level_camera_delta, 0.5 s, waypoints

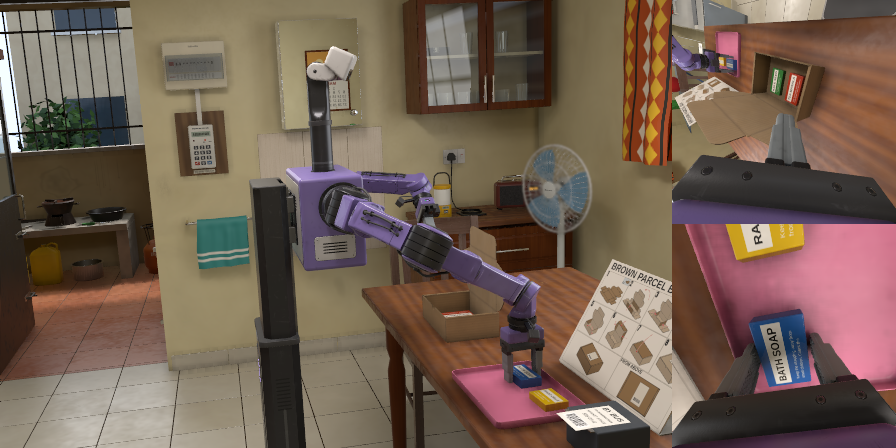R 423 701 1612, 0 100 0, -97 0 -23, 65. L 296 469 2259, 11 71 -69, -11 70 70, 0. Base. Camera 1476, -1 18 98, 100 6 0

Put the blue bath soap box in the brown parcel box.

R500500500500500501492 L500500500 B500500500
